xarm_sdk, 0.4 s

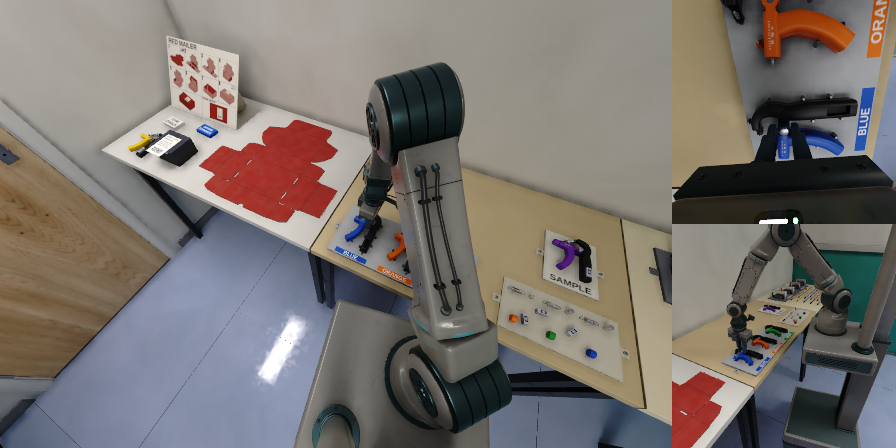R 473 196 866, 1 -1 -100, -98 19 -1, 19. Base. Camera -9 170 1563, 53 16 -84, 29 -96 0
arm.set_servo_cartesian([473.3, 196.5, 865.6, -179.4, -0.4, -100.9])
arm.set_gripper_position(147)
base.move(0.0, 0.0, 0.0)

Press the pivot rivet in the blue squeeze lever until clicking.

arm.set_servo_cartesian([473.3, 196.8, 873.1, -179.4, -0.4, -100.9])
arm.set_gripper_position(210)
